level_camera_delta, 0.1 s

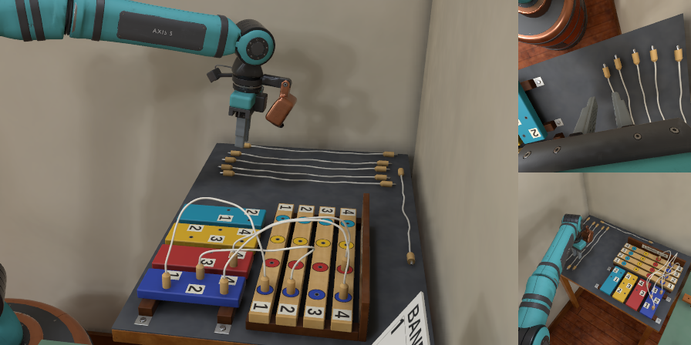R -40 539 1301, -11 99 2, 23 0 97, 27. Base. Camera 642, 0 43 90, 100 0 0

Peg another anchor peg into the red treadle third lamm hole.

R494521515501492507500 B500500500
